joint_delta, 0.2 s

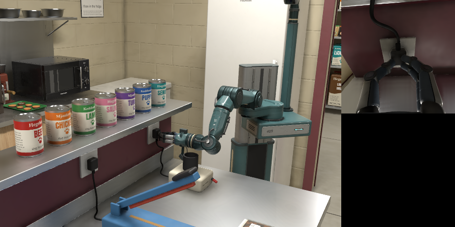R joints 72 -26 68 76 -91 89 55, 213 -578 1069, -71 -71 0, 71 -71 1, 10, tips 0 -13 122, 10 13 123, -10 11 124. Torso joints 761. Camera 1733 -927 1594, -93 24 -27, 24 97 2

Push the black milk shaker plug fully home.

R499503503495498500496491t500505500i500495500m500494500
